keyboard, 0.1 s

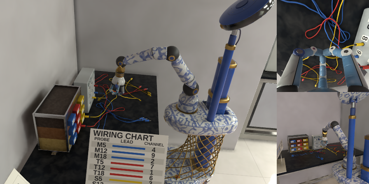R -88 884 1463, -10 99 0, -81 -8 58, 0, tips 0 -7 134, 7 4 133, -8 5 134. Base. Camera 990, 4 50 86, 100 -7 0

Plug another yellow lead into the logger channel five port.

> r16 w2 i1 q1 j2 x1
